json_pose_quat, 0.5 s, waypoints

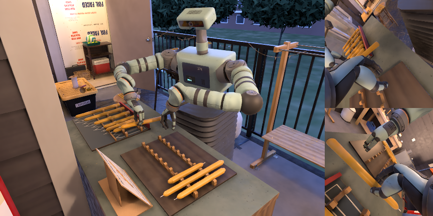R 525 -37 944, 14 -1 -99, 11 99 1, 15, tips 13 25 104, 19 53 105, 4 53 105. L 434 92 926, 7 22 -97, -1 98 22, 28, tips 12 -19 104, 18 -60 105, 4 -59 105. Base. Camera 1080 711 1468, -63 -64 -44, -70 71 -4
{"right": {"position": [0.525, -0.037, 0.944], "rotation": [0.070, 0.058, 0.996, 0.001], "gripper": 0.015, "thumb": [0.013, 0.025, 0.104], "index": [0.019, 0.053, 0.105], "middle": [0.004, 0.053, 0.105]}, "left": {"position": [0.434, 0.092, 0.926], "rotation": [0.035, 0.000, 0.993, 0.109], "gripper": 0.028, "thumb": [0.012, -0.019, 0.104], "index": [0.018, -0.060, 0.105], "middle": [0.004, -0.059, 0.105]}, "base": [0.000, 0.000, 0.000]}

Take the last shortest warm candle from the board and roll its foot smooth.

{"right": {"position": [0.554, -0.232, 0.940], "rotation": [-0.020, 0.069, 0.994, 0.080], "gripper": 0.000, "thumb": [0.015, 0.044, 0.097], "index": [0.018, 0.040, 0.100], "middle": [0.004, 0.047, 0.103]}, "left": {"position": [0.534, 0.236, 0.925], "rotation": [0.028, 0.066, 0.982, 0.176], "thumb": [0.013, -0.019, 0.104], "middle": [0.004, -0.060, 0.105]}}
